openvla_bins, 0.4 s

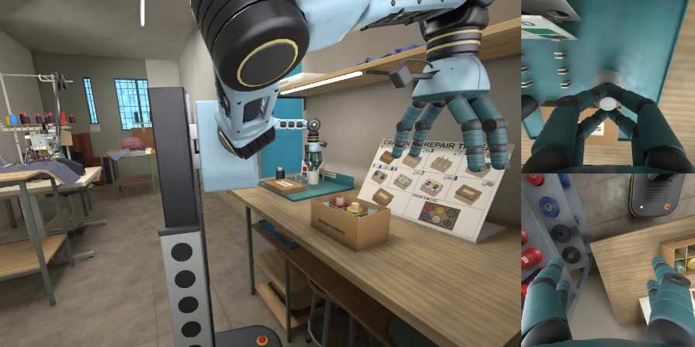R 273 -29 362, 4 98 20, -20 -19 96, 112, tips 19 -66 131, 19 66 131, -19 66 131, -19 -66 131. L 279 -33 1264, 5 98 21, 44 17 -88, 0, tips 19 4 130, 19 -6 131, -19 -5 131, -19 5 131. Base. Camera 354, -5 -98 -20

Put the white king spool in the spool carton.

128 128 128 128 128 128 255 128 128 128 128 128 128 128 128 128 128 128 128 122 94 63 128 128 128 1 127 122 124 128 135 120 128 135 119 128 121 119 128 128 128
